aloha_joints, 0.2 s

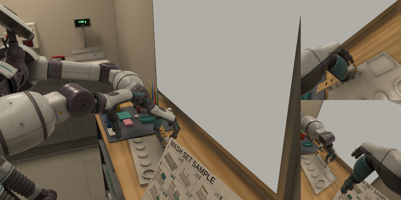R joints 117 102 -83 132 99 -30 -4, 568 -373 349, 39 25 -88, 75 46 47, 119, tips 21 -14 152, 30 130 154, 6 130 155. L joints 103 18 -86 100 39 -86 82, 748 -120 116, 1 0 -100, -100 -1 -1, 33, tips 21 -31 153, 34 -85 155, 9 -85 155. Torso joints 437. Base. Camera 488 -1261 762, 16 92 -36, 98 -19 -5
[1.798, 0.321, -1.508, 1.737, 0.687, -1.501, 1.437, 0.28, 0.021, -0.031, 0.153, 0.034, -0.085, 0.155, 0.009, -0.085, 0.155, 2.038, 1.786, -1.450, 2.299, 1.724, -0.523, -0.076, 1.00, 0.021, -0.014, 0.152, 0.030, 0.130, 0.154, 0.006, 0.130, 0.155, 0.437, 0.000, 0.000, 0.000]

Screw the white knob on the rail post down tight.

[1.798, 0.320, -1.508, 1.737, 0.687, -1.501, 1.437, 0.19, 0.021, -0.036, 0.153, 0.034, -0.079, 0.155, 0.009, -0.079, 0.155, 2.038, 1.786, -1.450, 2.299, 1.724, -0.523, -0.076, 1.00, 0.021, -0.014, 0.152, 0.030, 0.130, 0.154, 0.006, 0.130, 0.155, 0.437, 0.000, 0.000, 0.000]
